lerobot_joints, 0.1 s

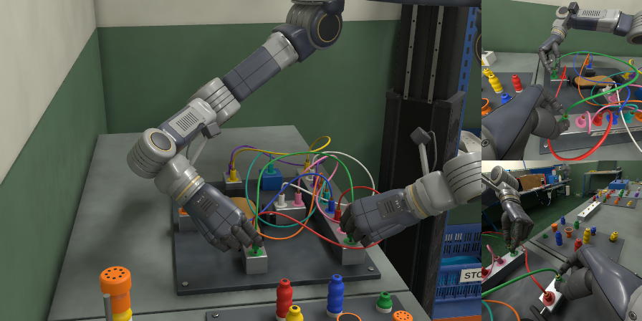R joints 22 61 -60 43 100 -89 -37, 521 -68 81, -59 26 -77, 43 90 -3, 2, tips 12 34 125, 16 58 126, 7 45 63, -11 43 56, -22 42 50. L joints 66 21 -72 105 68 -83 -3, 383 58 84, -37 -54 -75, -81 58 -1, 2, tips 15 -35 124, 16 -59 125, 6 -45 63, -10 -43 56, -22 -42 51. Torso joints 590. Base. Camera 1247 439 593, -74 -55 -38, -59 81 0
{"right_j1.pos": 21.5, "right_j2.pos": 61.3, "right_j3.pos": -60.1, "right_j4.pos": 43.2, "right_j5.pos": 100.3, "right_j6.pos": -88.6, "right_j7.pos": -37.1, "right_grip.pos": 2, "right_thumb_x.pos": 12.0, "right_thumb_y.pos": 34.4, "right_thumb_z.pos": 124.5, "right_index_x.pos": 16.5, "right_index_y.pos": 57.8, "right_index_z.pos": 126.2, "right_middle_x.pos": 6.8, "right_middle_y.pos": 45.0, "right_middle_z.pos": 63.1, "right_ring_x.pos": -10.6, "right_ring_y.pos": 42.8, "right_ring_z.pos": 55.6, "right_little_x.pos": -22.2, "right_little_y.pos": 42.2, "right_little_z.pos": 50.4, "left_j1.pos": 65.8, "left_j2.pos": 21.1, "left_j3.pos": -71.7, "left_j4.pos": 104.8, "left_j5.pos": 68.0, "left_j6.pos": -82.7, "left_j7.pos": -3.3, "left_grip.pos": 2, "left_thumb_x.pos": 14.6, "left_thumb_y.pos": -35.5, "left_thumb_z.pos": 124.1, "left_index_x.pos": 15.9, "left_index_y.pos": -59.3, "left_index_z.pos": 125.1, "left_middle_x.pos": 6.2, "left_middle_y.pos": -45.4, "left_middle_z.pos": 62.6, "left_ring_x.pos": -9.9, "left_ring_y.pos": -43.0, "left_ring_z.pos": 56.1, "left_little_x.pos": -21.8, "left_little_y.pos": -42.1, "left_little_z.pos": 51.1, "t1.pos": 589.9, "forward.pos": 0.0, "left.pos": 0.0, "turn_left.pos": 0.0}

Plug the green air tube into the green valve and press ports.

{"right_j1.pos": 21.3, "right_j2.pos": 61.0, "right_j3.pos": -60.0, "right_j4.pos": 42.8, "right_j5.pos": 100.1, "right_j6.pos": -88.3, "right_j7.pos": -37.6, "right_grip.pos": 0, "right_thumb_x.pos": 15.0, "right_thumb_y.pos": 45.6, "right_thumb_z.pos": 121.4, "right_index_x.pos": 17.2, "right_index_y.pos": 46.5, "right_index_z.pos": 121.9, "right_middle_x.pos": 6.7, "right_middle_y.pos": 44.5, "right_middle_z.pos": 63.1, "right_ring_x.pos": -10.8, "right_ring_y.pos": 43.0, "right_ring_z.pos": 55.4, "right_little_x.pos": -21.8, "right_little_y.pos": 42.3, "right_little_z.pos": 50.4, "left_j1.pos": 66.1, "left_j2.pos": 20.8, "left_j3.pos": -71.9, "left_j4.pos": 104.5, "left_j5.pos": 67.8, "left_j6.pos": -82.7, "left_j7.pos": -3.8, "left_grip.pos": 0, "left_thumb_x.pos": 16.0, "left_thumb_y.pos": -43.7, "left_thumb_z.pos": 122.1, "left_index_x.pos": 17.2, "left_index_y.pos": -51.1, "left_index_z.pos": 123.0, "left_middle_x.pos": 6.0, "left_middle_y.pos": -45.4, "left_middle_z.pos": 62.9, "left_ring_x.pos": -10.1, "left_ring_y.pos": -42.3, "left_ring_z.pos": 56.6, "left_little_x.pos": -21.4, "left_little_y.pos": -42.1, "left_little_z.pos": 51.1, "t1.pos": 589.9, "forward.pos": 0.0, "left.pos": 0.0, "turn_left.pos": 0.0}
